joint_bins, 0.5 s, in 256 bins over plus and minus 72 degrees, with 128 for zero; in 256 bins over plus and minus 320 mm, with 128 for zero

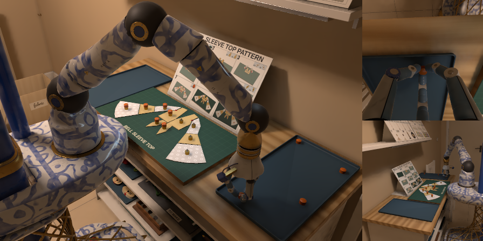R joints 61 43 4 92 -5 45 -112, 330 -435 34, -1 -1 -100, 53 85 -1, 12, tips 0 -13 146, 12 7 146, -13 7 145. Torso joints 508. Base. Camera -207 -798 693, 54 63 -55, 76 -65 0

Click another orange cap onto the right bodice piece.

119 110 130 146 128 128 138 1 128 128 128 128 128 128 128 128 128 128 128 128 128
